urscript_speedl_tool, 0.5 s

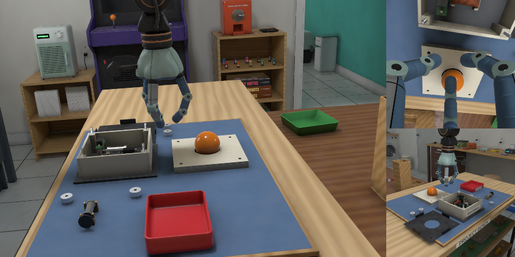R -77 274 811, 0 100 1, 29 -1 96, 31, tips 0 -22 146, 20 12 146, -21 12 146. Base. Camera 388, -2 35 94, 100 6 0

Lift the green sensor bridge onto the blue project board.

speedl(in_tool([0.077, -0.048, 0.001, -0.01, 0.00, -0.38]), a=5)
rq_move(208)
set_thumb([0.000, -0.002, 0.003])
set_index([0.003, 0.002, 0.003])
set_middle([-0.001, 0.001, 0.003])
set_base([0.000, 0.000, 0.000])
